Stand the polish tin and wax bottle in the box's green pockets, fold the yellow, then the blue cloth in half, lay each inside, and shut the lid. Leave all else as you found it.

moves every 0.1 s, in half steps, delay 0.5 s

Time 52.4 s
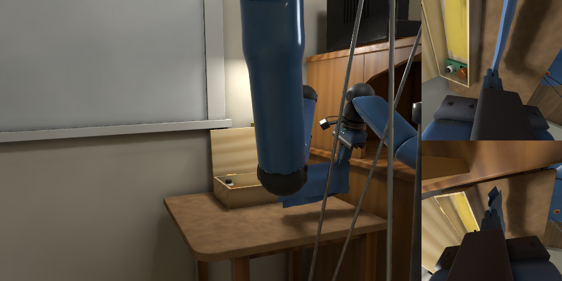C508 R600560513491594533525534409002e626543427 L556560501491594533525534409002e533539415

R483476539508498502500 L482476536508500502500
R472466560511498504500 L473466559511498504500
R465460577513498504500 L466460575513498504500
R461462588511498504500 L461464584511498504500
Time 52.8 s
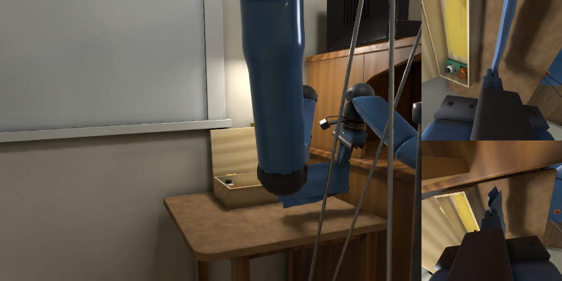C508 R600560513491594533525534409002e626543427 L556560501491594533525534409002e533539415

R463472591511498504500 L462472587511498504500
R464486593510498503500 L463486589510498503500
R466496594508498501500 L467498592508498502500
R466506594 L468506595
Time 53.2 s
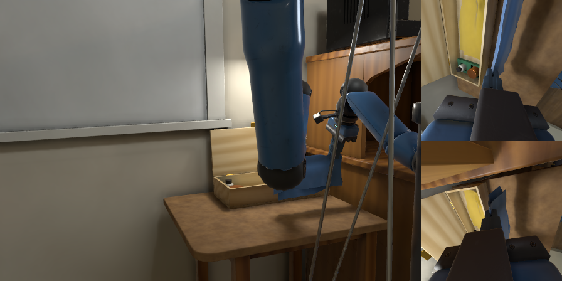C508 R596554524489591539525540412002e624542434 L551554511489592539525540412002e534538420

R468514595504500501500 L466512594504500501500
R468516595 L467516592
R469518591504500501500 L470518589504500499500
R476526576504500501500 L474526576
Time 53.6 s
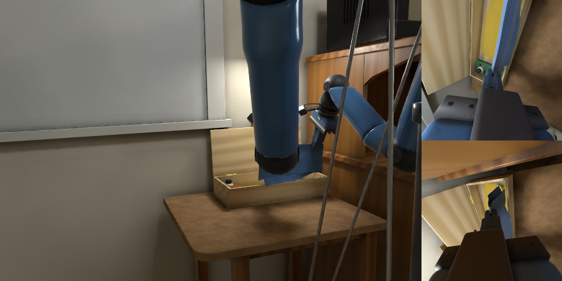C508 R587549544486588545526547416002e618539451 L543549531486588545526547415002e534533433

R482536557 L482536557
R491548529 L491548529
R502558501498500499500 L500556500500498500500
R509558478492500498500 L507556477492500498500
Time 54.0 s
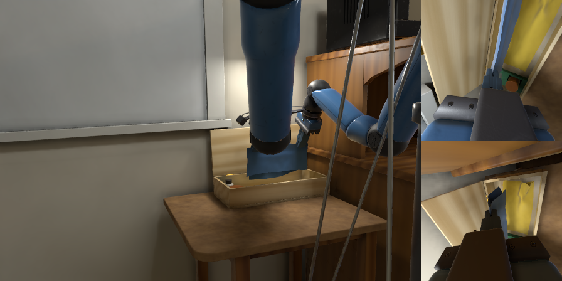C508 R580552566486587546526548416002e612532466 L535552552485587546526548416002e532524447

R512552462487500496500 L512554462485500495500
R515550454483500495500 L515550454481500494500
R515548452479500493500 L516546450481500494500
R516546450479500493500 L516544450479500493500
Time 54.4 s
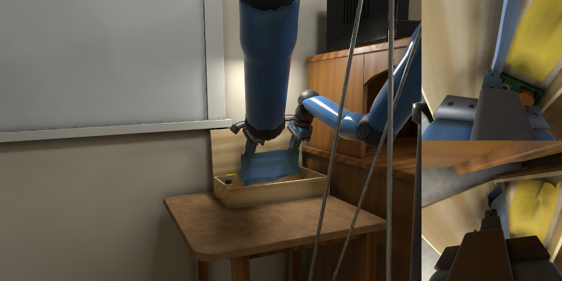C508 R576561576486587547526549417002e610526475 L532561563486587547526549417002e531517456

R516542450479500493500 L516544449479500493500
R518544449479500493500 L516544449478500495500
R518542451479500493500 L516542450479500493500
R513536458483500495500 L513536460483500495500
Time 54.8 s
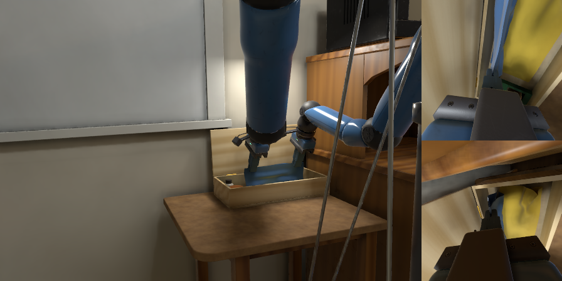C508 R579573568488592537527539412002e611529471 L534573554489592537528538412002e531519454

R510526470487500496500 L510528470487500496500
R505514483 L505514483492500498500
R502504494
R501500498499500497500
